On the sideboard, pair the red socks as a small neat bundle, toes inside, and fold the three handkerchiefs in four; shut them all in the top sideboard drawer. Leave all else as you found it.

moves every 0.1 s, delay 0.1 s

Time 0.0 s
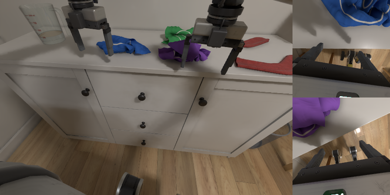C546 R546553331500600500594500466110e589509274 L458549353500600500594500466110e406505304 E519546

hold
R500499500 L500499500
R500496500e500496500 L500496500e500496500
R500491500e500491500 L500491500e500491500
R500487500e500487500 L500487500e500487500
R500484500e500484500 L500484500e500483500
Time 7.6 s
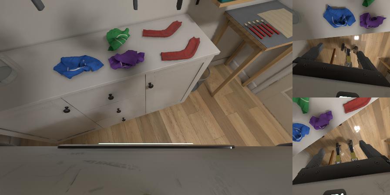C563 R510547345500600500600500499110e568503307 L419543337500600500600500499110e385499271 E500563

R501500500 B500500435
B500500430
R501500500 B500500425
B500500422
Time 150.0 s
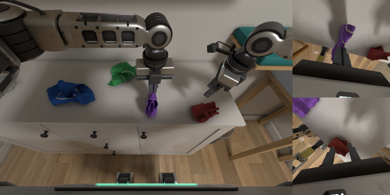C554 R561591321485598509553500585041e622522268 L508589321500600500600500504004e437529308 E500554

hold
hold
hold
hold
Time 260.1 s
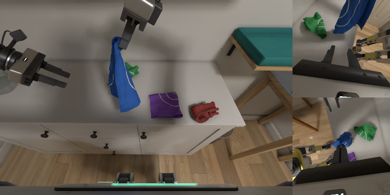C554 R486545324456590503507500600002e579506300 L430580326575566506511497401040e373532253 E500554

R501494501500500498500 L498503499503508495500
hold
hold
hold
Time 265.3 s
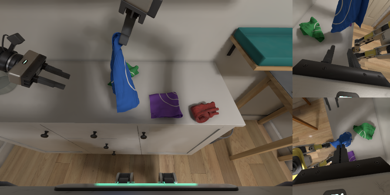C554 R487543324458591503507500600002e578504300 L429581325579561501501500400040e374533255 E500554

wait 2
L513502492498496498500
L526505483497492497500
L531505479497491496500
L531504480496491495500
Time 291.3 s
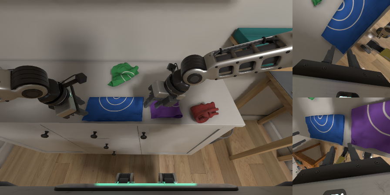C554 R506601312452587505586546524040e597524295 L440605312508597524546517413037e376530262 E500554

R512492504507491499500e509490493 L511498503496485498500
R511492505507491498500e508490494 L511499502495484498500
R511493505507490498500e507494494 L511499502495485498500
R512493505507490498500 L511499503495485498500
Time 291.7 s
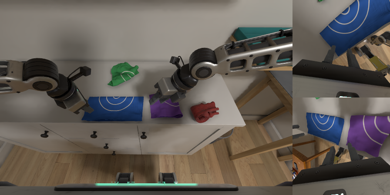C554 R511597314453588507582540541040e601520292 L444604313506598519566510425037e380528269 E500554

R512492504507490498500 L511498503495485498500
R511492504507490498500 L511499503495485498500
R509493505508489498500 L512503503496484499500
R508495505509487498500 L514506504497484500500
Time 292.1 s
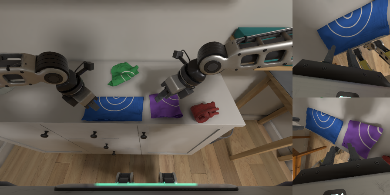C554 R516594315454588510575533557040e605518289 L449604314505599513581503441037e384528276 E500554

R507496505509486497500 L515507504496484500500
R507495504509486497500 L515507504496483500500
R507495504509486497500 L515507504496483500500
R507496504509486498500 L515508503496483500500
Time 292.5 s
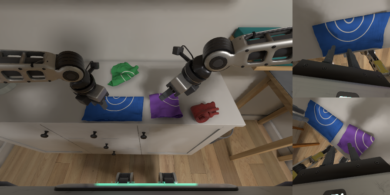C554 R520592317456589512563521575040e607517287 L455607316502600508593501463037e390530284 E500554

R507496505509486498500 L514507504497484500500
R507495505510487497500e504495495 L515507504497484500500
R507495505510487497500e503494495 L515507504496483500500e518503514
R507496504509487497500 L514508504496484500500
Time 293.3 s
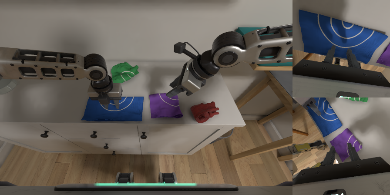C554 R524589320457588517537500593040e610515283 L465614318500600500600500500037e401535293 E500554

L500512500
L499512500
L500509500
L500506499
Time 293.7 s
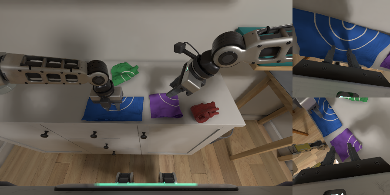C554 R524589320457588517538500593040e610515283 L465619318500600500600500500037e402538294 E500554

L500505500
L500505500
L500503500500500500497
R500500500 L500502500500500500509
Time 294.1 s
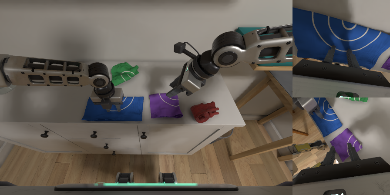C554 R524589320457588517538500593040e610515283 L465621318500600500600500499037e402539294 E500554

hold
hold
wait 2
L499502500500500500494
hold
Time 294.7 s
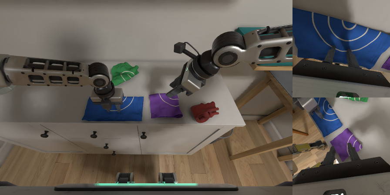C554 R524589320457588517538500593040e610515283 L465621318500600500600500499036e402539294 E500554

hold
hold
L500502500500500500493
hold
hold
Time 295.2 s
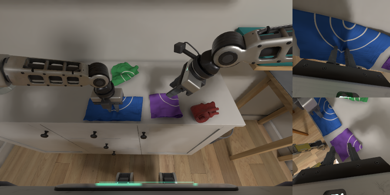C554 R524589320457588517538500593040e610515283 L465621318500600501600500499023e402539294 E500554

hold
L500502500499500500494
hold
L499502499500500500500
hold
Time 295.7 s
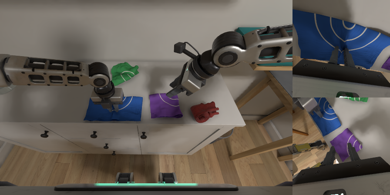C554 R524589320457588517538500593040e610515283 L465621318500600500600500499018e402539294 E500554

L500502500500500500493
hold
hold
hold
L500502499500500500497
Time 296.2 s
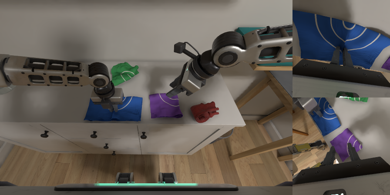C554 R524589320457588517538500593040e610515283 L465621318500600501600500499011e402539294 E500554

L500502499500500500497
L499502499500500500497
hold
hold
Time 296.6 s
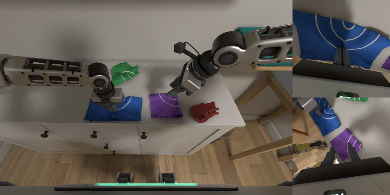C554 R524589320457588517538500593040e610515283 L465621318500600501600500499002e402539294 E500554

hold
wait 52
L499502500499500500510
hold
hold
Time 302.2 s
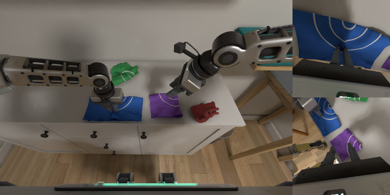C554 R524589320457588517538500593040e610515283 L465621318500600500600500499012e402539294 E500554

hold
L500502499500500501512
hold
hold
hold
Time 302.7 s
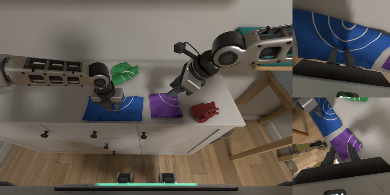C554 R524589320457588517538500593040e610515283 L465621318500600501600500499024e402539294 E500554

L499502500500500500512
hold
hold
hold
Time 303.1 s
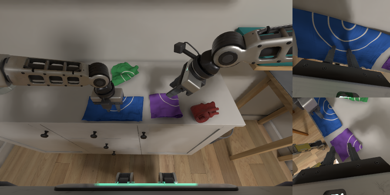C554 R524589320457588517538500593040e610515283 L465621318500600501600500499035e402539294 E500554

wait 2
L499496500499500500503
L499491501499500500505
L500488502
L501488504500500500503
L501492514
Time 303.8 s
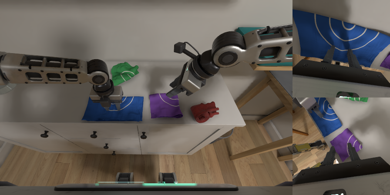C554 R524589320457588517538500593040e610515283 L465618318500600500600500499040e402538294 E500554

L500496525500500500503e509496507
L500498531e511497508
L500499530e512499508
L500503519
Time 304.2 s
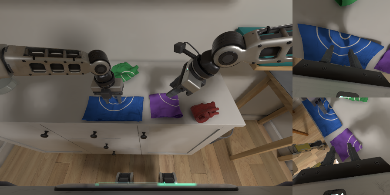C554 R524589320457588517538500593040e610515283 L465615328500600500600500499046e405536296 E500554

L500508509
L499510503
L499510503501500500500
L500508502
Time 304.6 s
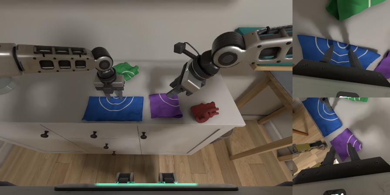C554 R524589320457588517538500593040e610515283 L465618333500600500600500499046e408538297 E500554

L501506500
L500504500
L500504500
hold
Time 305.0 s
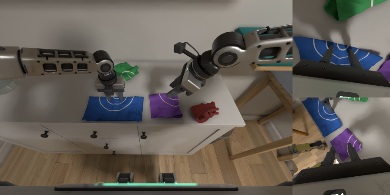C554 R524589320457588517538500593040e610515283 L465621333500600500600500499046e408539297 E500554

hold
L500502500500500500491
hold
hold
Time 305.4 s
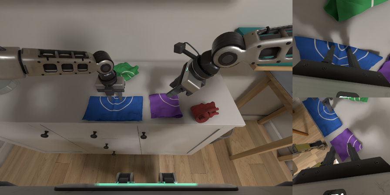C554 R524589320457588517538500593040e610515283 L465621334500600501600500499037e408539298 E500554

hold
L500502500500500500493
hold
L500502499500500500492
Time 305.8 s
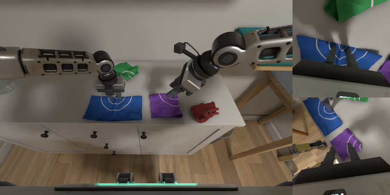C554 R524589320457588517538500593040e610515283 L465621334500600501600500499031e408539298 E500554

hold
hold
L499502499499500500491
hold
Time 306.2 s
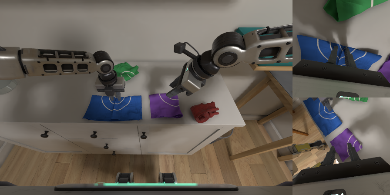C554 R524589320457588517538500593040e610515283 L465621334500600501600500499014e408539297 E500554

L500502500500500500500
hold
L500502499500500500494
hold
hold
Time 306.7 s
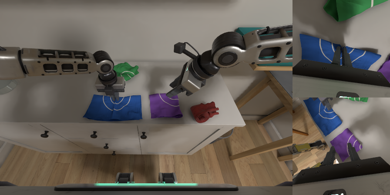C554 R524589320457588517538500593040e610515283 L465621334500600501600500499007e408540298 E500554

hold
L499502500500500500495
hold
hold
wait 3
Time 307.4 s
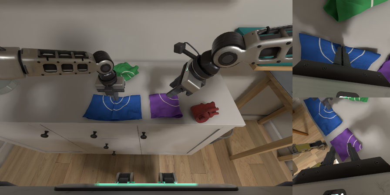C554 R524589320457588517538500593040e610515283 L465621334500600501600500499002e408540297 E500554

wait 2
L499497499
L499492499
L500489499
L500488499
L500488499
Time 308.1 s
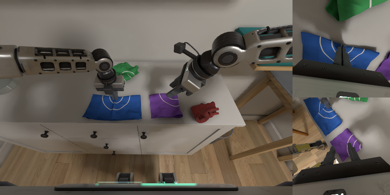C554 R524589320457588517538500593040e610515283 L465618333500600501600500499002e407538297 E500554

L500488500
L500488500
L500488499
L500489499
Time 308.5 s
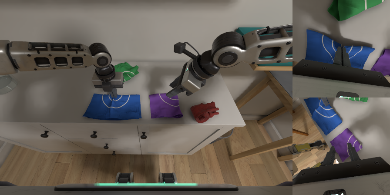C554 R524589320457588517538500593040e610515283 L465613333500600501600500499002e406536297 E500554

L500490499
L501493500
hold
L500500500
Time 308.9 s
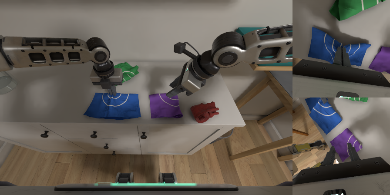C554 R524589320457588517538500593040e610515283 L465609333500600501600500499002e405534296 E500554

Le501497501
hold
hold
hold
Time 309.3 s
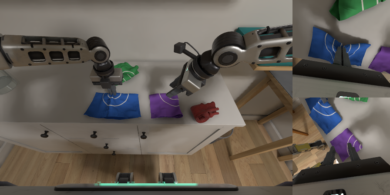C554 R524589320457588517538500593040e610515283 L465609333500600501600500499002e406533297 E500554

hold
L500494499502500500500
L500489498504500500500
L499486498505500500500
L499486498504500500500
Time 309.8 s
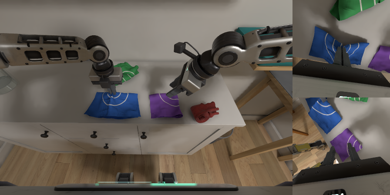C554 R524589320457588517538500593040e610515283 L465606332500600504600500499002e404532296 E500554

L500486498504500500500
L500486497504500500500
L500486497505500500500
L500486498505500500500
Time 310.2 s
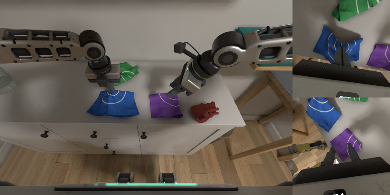C554 R524589320457588517538500593040e610515283 L465600331500600510600500499002e402529294 E500554

L500487498504500500500
L499487498504500500500
L499486498505500500500
L499485498505500500500e496490496
